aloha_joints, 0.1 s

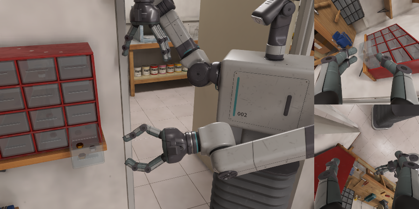R joints 19 141 6 99 -36 103 100, 331 -363 1428, 0 0 -100, 0 100 0, 126, tips 0 -75 146, 12 74 147, -12 74 147. L joints 108 5 -118 86 -42 -19 -53, 546 -298 1221, 44 -89 -13, -34 -30 89, 44, tips 0 31 145, 12 -30 146, -12 -30 146. Torso joints 325. Camera 1021 13 1607, -82 -40 -41, -44 90 0
[1.891, 0.093, -2.057, 1.502, -0.731, -0.331, -0.922, 0.35, 0.000, 0.031, 0.145, 0.012, -0.030, 0.146, -0.012, -0.030, 0.146, 0.336, 2.459, 0.103, 1.722, -0.629, 1.796, 1.751, 1.00, 0.000, -0.075, 0.146, 0.012, 0.074, 0.147, -0.012, 0.074, 0.147, 0.325]

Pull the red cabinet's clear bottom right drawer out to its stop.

[1.945, 0.095, -2.108, 1.553, -0.657, -0.383, -0.933, 0.35, 0.000, 0.031, 0.145, 0.012, -0.030, 0.146, -0.012, -0.031, 0.146, 0.330, 2.461, 0.105, 1.720, -0.628, 1.795, 1.750, 1.00, 0.000, -0.075, 0.146, 0.012, 0.074, 0.147, -0.012, 0.074, 0.147, 0.325]
